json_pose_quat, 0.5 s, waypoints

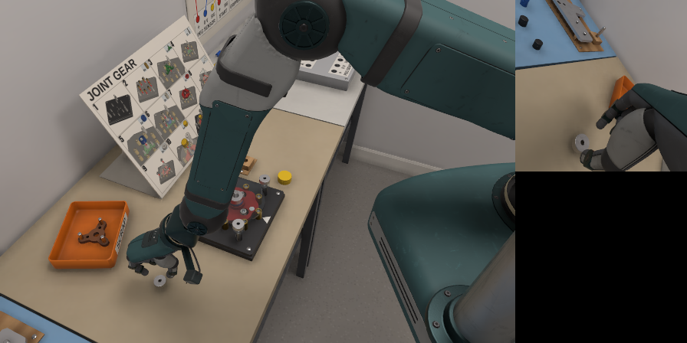R 237 535 48, 7 -2 -100, 24 97 0, 21, tips 15 22 124, 15 73 126, 6 43 74. Base. Camera -177 401 733, 69 -11 -72, -15 -99 1
{"arm": {"position": [0.237, 0.535, 0.048], "rotation": [0.035, 0.122, 0.992, -0.005], "gripper": 0.021, "thumb": [0.015, 0.022, 0.124], "index": [0.015, 0.073, 0.126], "middle": [0.006, 0.043, 0.074]}, "base": [0.000, 0.000, 0.000]}

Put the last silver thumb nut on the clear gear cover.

{"arm": {"position": [0.237, 0.534, 0.047], "rotation": [0.000, 0.174, 0.985, 0.000], "index": [0.015, 0.072, 0.125], "middle": [0.006, 0.043, 0.073]}, "base": [0.000, 0.000, 0.001]}
